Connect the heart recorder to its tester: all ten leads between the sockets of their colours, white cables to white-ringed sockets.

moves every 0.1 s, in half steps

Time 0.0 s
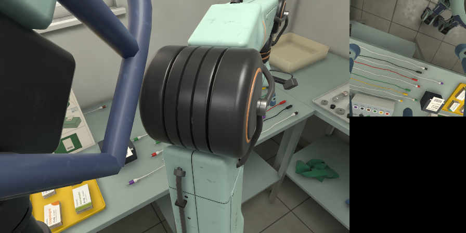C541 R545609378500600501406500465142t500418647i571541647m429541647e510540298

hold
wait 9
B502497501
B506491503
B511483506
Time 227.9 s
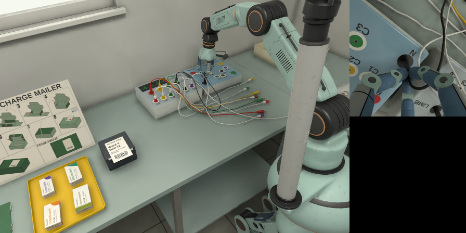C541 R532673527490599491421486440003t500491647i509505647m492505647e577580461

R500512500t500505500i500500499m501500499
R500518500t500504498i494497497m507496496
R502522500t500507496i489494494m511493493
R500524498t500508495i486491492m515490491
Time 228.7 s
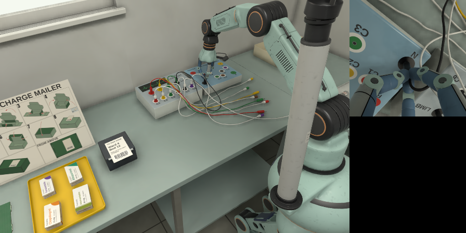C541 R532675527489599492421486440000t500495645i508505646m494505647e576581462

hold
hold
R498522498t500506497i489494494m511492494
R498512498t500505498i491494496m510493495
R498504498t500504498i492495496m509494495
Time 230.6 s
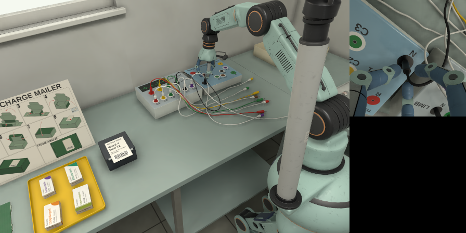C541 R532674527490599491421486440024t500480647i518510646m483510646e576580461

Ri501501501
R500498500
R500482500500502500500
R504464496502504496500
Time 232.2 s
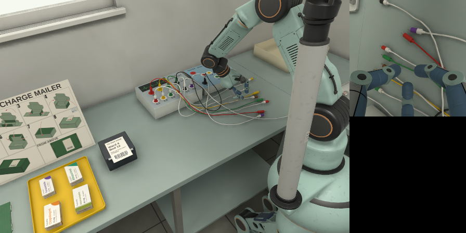C541 R572675481562578503422562492023t500480647i517510646m483510646e575560438

R531566461508516475500
R520556474504510482500
R511532487503506490500
R504510496
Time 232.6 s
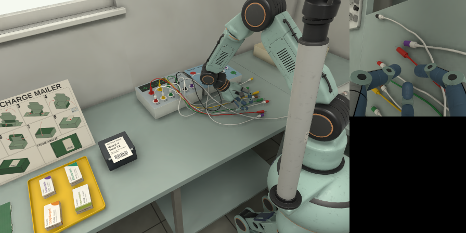C541 R576685476571570501430571500023t500480647i517510646m483510646e567568443

hold
hold
R520514500498500502500t500502499i501500500
R542528498498502502500t500506498i496497498m505497498
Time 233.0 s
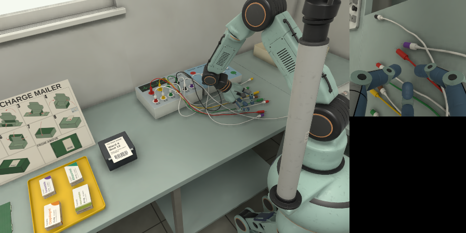C541 R579687476570571500429570500023t500481647i517510646m483510646e568568443

R550532498t500502499i498499500m502499500
R544530498t500505498i494497498m506497497
R532528499t500499501i500500501m499501501
R526524502t500503499i497498498m504498498
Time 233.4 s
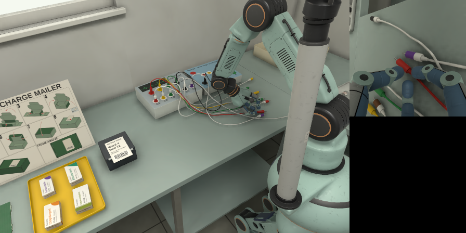C541 R588693476570571500429570500015t500484646i513508645m487508645e570570447

R526516502t500497502i502501502m498501502
R526508502t500498501
R520510500
R510514499
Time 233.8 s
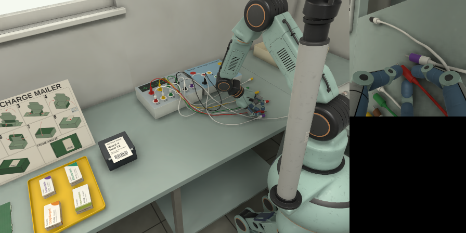C541 R592695476570571500429570500015t500483647i514506646m486506646e571571449

R504514500m498502501
Ri502505502m498505502
Ri503507502m497507502
Ri504508503m497508503
Ri489498498m511498498
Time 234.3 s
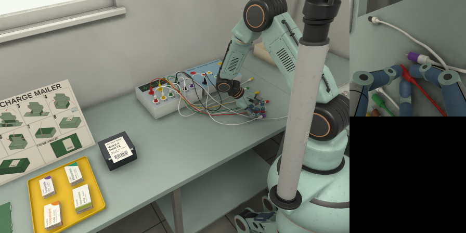C541 R592696476570571500429570500014t500482647i514503645m486503644e571571450

Ri482495491m517495492
Rm517496492
R502504500i485499492m515499493
Ri486501494m514501494
Rm514502494
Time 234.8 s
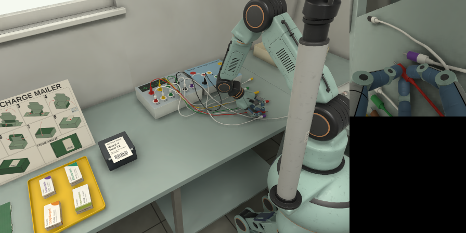C541 R593696476570571500429570500011t500482647i511500644m488500644e571572450

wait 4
R498496500
R498488500
R498482500
R498478500i486499493m514499493
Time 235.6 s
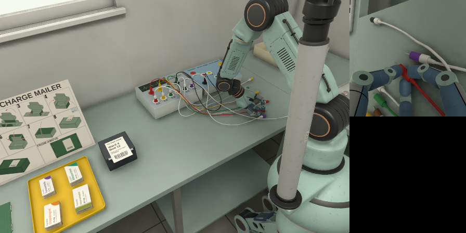C541 R592694476570571500429570500011t500482647i511502645m488502644e571570449

R498472500
R500470500
R500482500
R500494500
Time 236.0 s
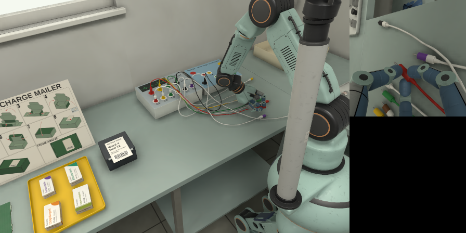C541 R592689476570571500429570500011t500482647i511502645m488502644e574567446

R500500500
hold
R498496502500502502500
R484478520499502514500
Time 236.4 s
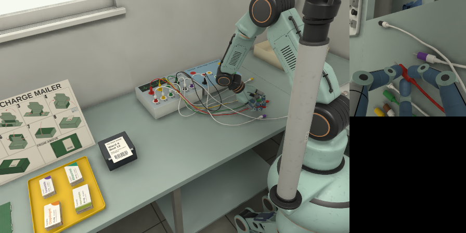C541 R592688476570572499428570500011t500482647i511502645m488502644e574566446

R465456539500502526500
R453438556499502538500
R444432567500502546500
R437434578501504552500
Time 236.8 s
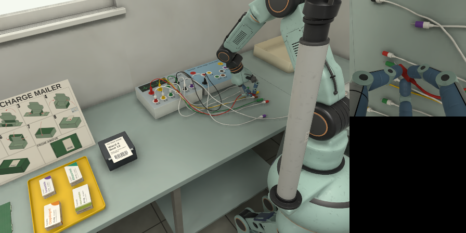C541 R581677488548588498412548501011t500482647i511502645m488502644e583557440

R431440582501504554500
R427448587501504554500
R425460587501504554500
R423474589501502554500
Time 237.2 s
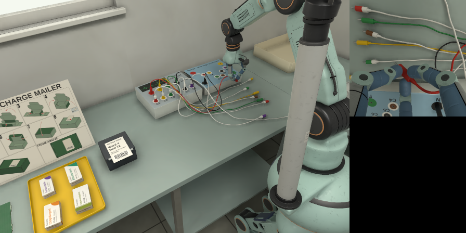C541 R562665508505600497400505504011t500482647i511502645m488502644e589556441

R422484593501502554500
R420494593501504552500
R420500593501504552500
R420506591501504552500
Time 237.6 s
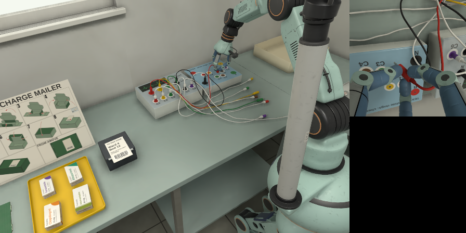C541 R546662526472596497404472506011t500482647i511502645m488502644e589565453

R420508591501504552500
R425512587500504548500
R427518583502504544500
R434528574502504540500
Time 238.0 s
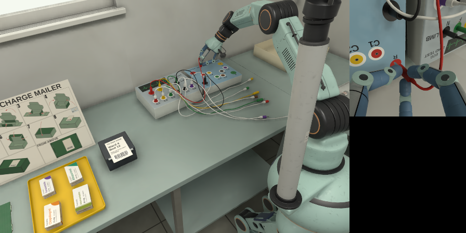C541 R526664547438579499422438508011t500482647i511502645m488502644e588582468

R445536561501502532500
R463542539500502520500
R481542518499502510500
R492526503
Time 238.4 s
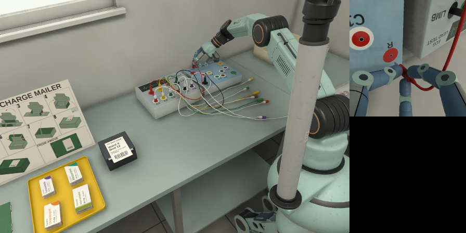C541 R519671555429570499430429509011t500482647i511502645m488502644e587598476

R498510500
hold
hold
hold
hold
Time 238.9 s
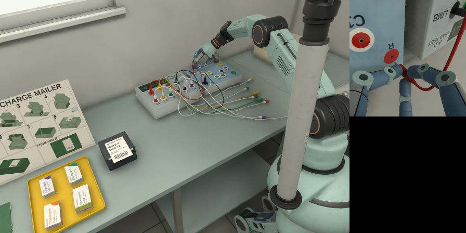C541 R519671555429570499430429509011t500482647i511502645m488502644e587599476

R500502498
hold
hold
R498500500
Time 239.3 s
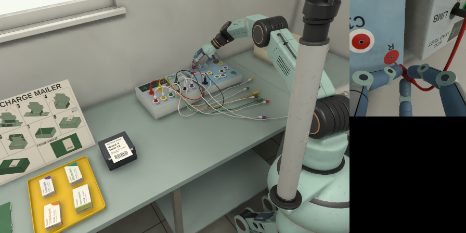C541 R519672554429570499430429509011t500482647i511502645m488502644e587598476

hold
hold
hold
R502508500498500496500
R502516498495500492500
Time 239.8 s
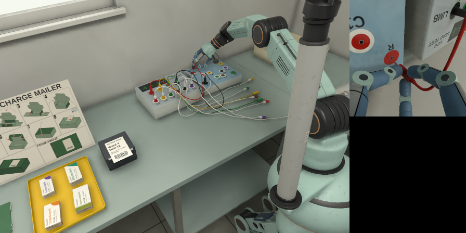C541 R519672554429571499429430509011t500482647i511502645m488502644e587599476

R500516498
R500512498498500498500
R500508500
R500508500
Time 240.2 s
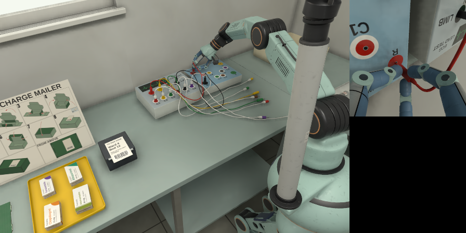C541 R519675554431572497428432510011t500482647i511502645m489503644e586601477

R500508500
hold
hold
R500512500
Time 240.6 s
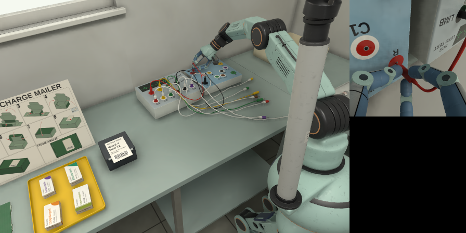C541 R519675554431572497428432510011t500482647i511503645m489504644e586601477

R500516500
R502518500
R502520500
hold
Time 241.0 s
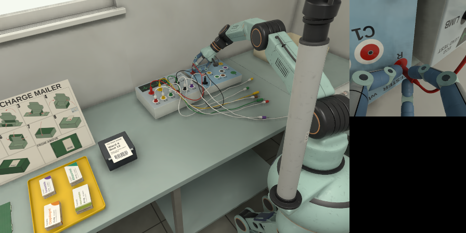C541 R520678554431572497428432511011t500482647i511503644m490505644e586602477

hold
hold
hold
R500504500i493499497m506498497
R502504502500500496500i499500500m501500500
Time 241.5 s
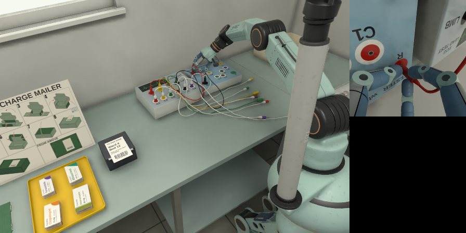C541 R520678554431573497428432511011t500482647i511503644m490506644e586602477

R498498500502502478500t500498500i502501500m498501500
R492490499506502459500t500497500i503502500m497501500
R490482499510502451500t500497500
R490480501510504449500m498501500
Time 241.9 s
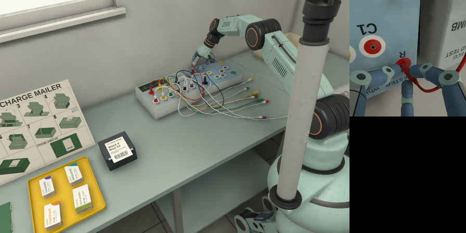C541 R519676554455589502411455509017t500479647i514504644m487507644e581600475

R490480501509504447500
R490482501510504451500
R494488501507502469500i500502500
hold
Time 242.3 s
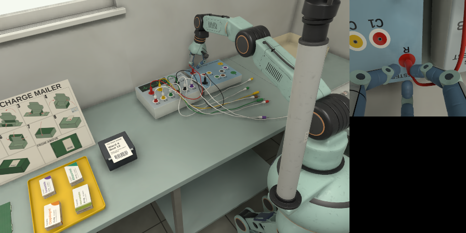C541 R518674554480598508403479509018t500479647i514504645m486507644e572605472

hold
hold
R496498498t500506500i498503502m501501502
R494498499i498502502
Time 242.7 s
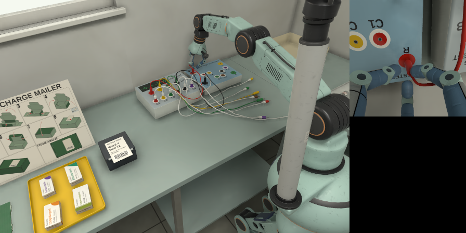C541 R518673554481598508402480509017t500480647i514506645m486507645e571605472

Rt500506500m501500502
Rt500506500i497499501m503498501
Rt500506499i498500500m504498500
R500502498t500506500i500501500m504497500
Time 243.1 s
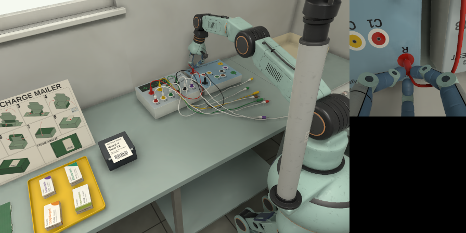C541 R518673554481598508402480508008t500489647i511506647m489506647e571606472

R500506500t500505500m505497500
R500510500t500505500m504497500
R500516500t500500499m503499500
R500520500t500503498i495497498m505497497
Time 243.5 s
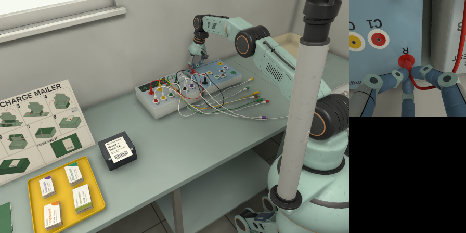C541 R518674554480598509402480508005t500492646i512507646m492505647e571605472

R500524498t500506497i492495497m508495495
R500528498i492495497
R500530500
R498532500
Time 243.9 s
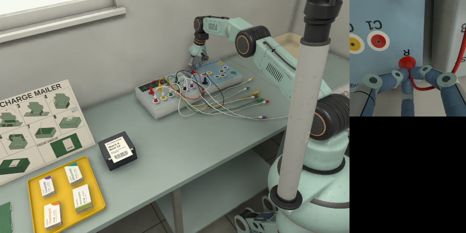C541 R518676554480598509403479508003t500493646i511506646m492505646e571605472

hold
hold
hold
R498524500t500504498i494496498m507496497
R496518500t500498499i499499499m501500498
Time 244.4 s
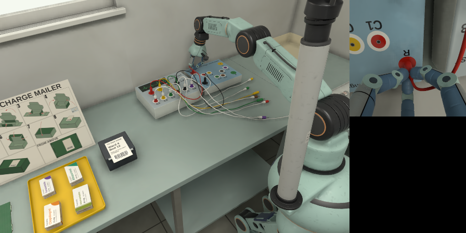C541 R518676554480598509403479508003t500493646i511507646m492505646e571605472

R496514500t500490500i504502501m494504500
R496508500t500488500i506503501m492505500
R498500500t500489501i507504502m491506502
R498494500t500495500i506504501m494504501
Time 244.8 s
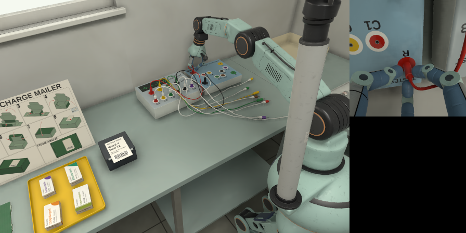C541 R518676554481598508402480509019t500481646i515508646m485508646e571607472

R500488500t500499500m498502500
R500488498i504503501
R500492500m501500500
Ri502502501
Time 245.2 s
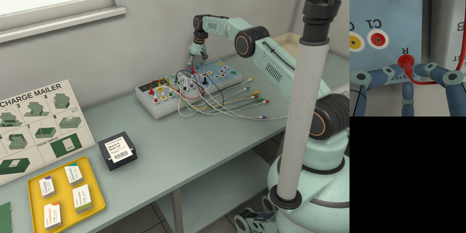C541 R518674554481598508402480509024t500480647i518510647m483510646e571606472

hold
Ri500502500
hold
Ri500501500
R500496498i500501500
R500486500500500498500
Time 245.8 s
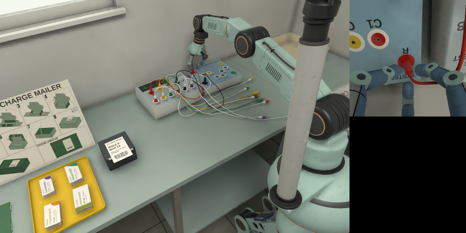C541 R518674554481598508402480509024t500480647i518511647m483510647e571606472

R506472499500498496500i499500500
R523456488501494486500
R542446472502488478500
R566456452503482466500
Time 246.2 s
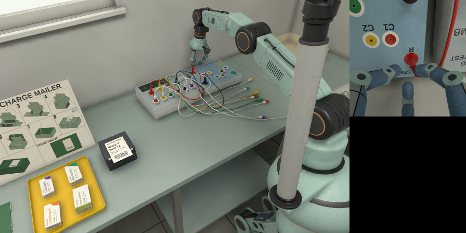C541 R523665551490599508401489503024t500480647i517511647m483510647e571599470

R585472438506478457500i500499500
R592490432506476453500
R594506431506474451500
R593518434504474449500
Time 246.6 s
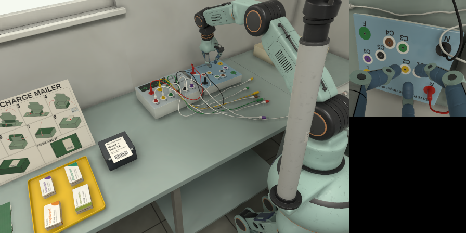C541 R541662540516598514402517489023t500480647i517510647m483510647e574577458

R589528436504476451500
R585540438506476453500
R577550443506478455500
R568560452504480459500
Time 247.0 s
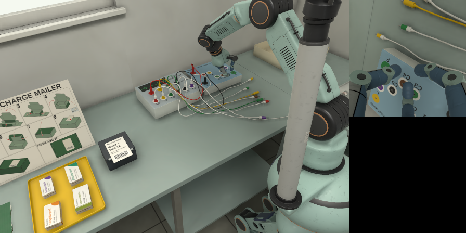C541 R563670525547584525420553473023t500480647i517510647m483510647e575569450

R555568461503482464500
R538566473504486472500
R525556482502490480500
R511532489501494488500
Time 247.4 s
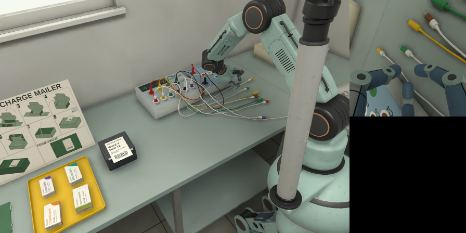C541 R572682519560573533435569467023t500480647i517510647m483510647e570574452

R504510496
hold
hold
R519510508500498502500i499500500m501499500
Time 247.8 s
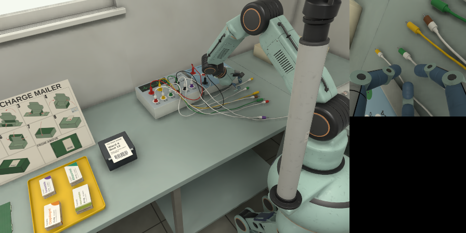C541 R573685518562570534439571466023t500480647i517510647m483510647e569575452

R538520517500496502500t500505498i494496497m506496497
R546522520500496500500t500501500i499500500m501499500
R544520518500496500500t500506498i492496497m507496497
R537524515500496500500t500498501i502501501m498501501
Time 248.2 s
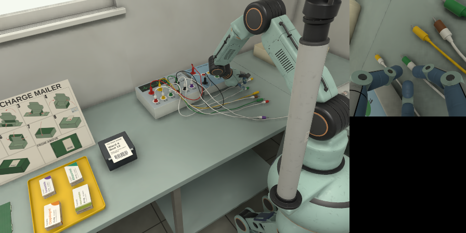C541 R582689523561571536439571464016t500483646i514508646m487508646e573576456

R529524513500496500500t500504499i495497498m505497498
R517522509t500498502i503502502m497502502
R506518503t500499501
R502518500
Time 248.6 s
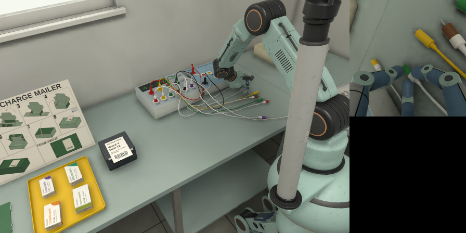C541 R586694525560571537440571463015t500483647i513508646m487508646e574578459

R500518500
R500512500
R502510502m498504501
Ri502506502m498506502
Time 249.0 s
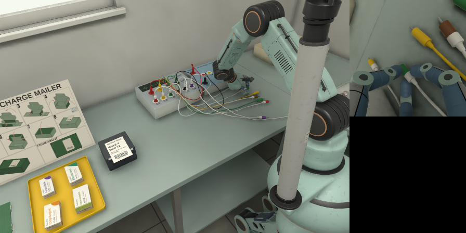C541 R586695524560571537440571463015t500483647i514504645m486504645e574580459

Ri502507502m498507502
Rm497508503
Ri488497498m511497498
Ri482494491m517494492
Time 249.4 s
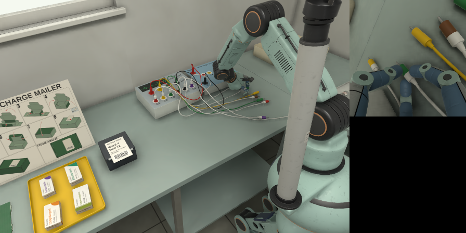C541 R586696524560571537440571463012t500483647i512503645m488503645e574580459

Ri483495491
Ri486499493m515499493
Ri487501494m514501494
Rm514502494
Ri487502494
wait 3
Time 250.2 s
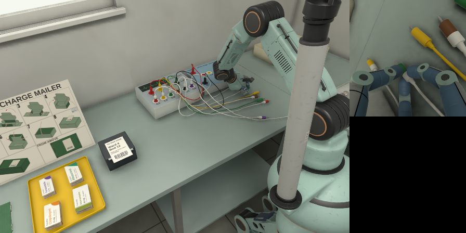C541 R586696525560571537440571463011t500482647i511501644m489501644e574580460

R500496500
R498488498
R498482498
R498478498i486499493m514499493
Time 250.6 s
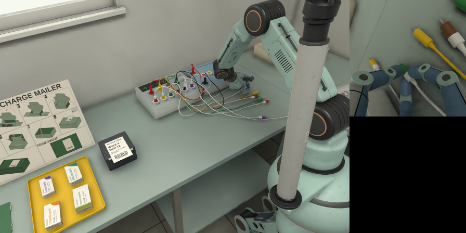C541 R586694524560571537440571463011t500482647i512503645m489502644e574578459

R500472500
R500470500
R500482500
R500494500
